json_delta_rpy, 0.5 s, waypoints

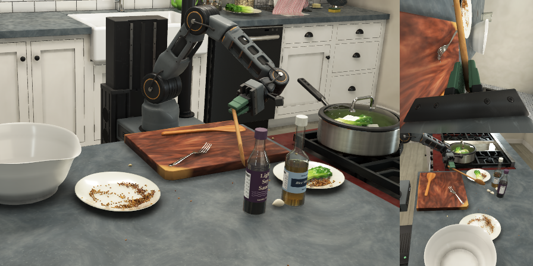R 521 17 1082, 19 -93 -31, 20 -28 94, 11. Camera 2032 -1020 1638, -81 49 -33, 50 86 5

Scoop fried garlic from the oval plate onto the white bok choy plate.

{"arm": {"position": {"x": 36.8, "y": -97.6, "z": -2.0}, "rotation": {"roll": -0.9, "pitch": 0.6, "yaw": -19.1}, "grip": 0.00}}
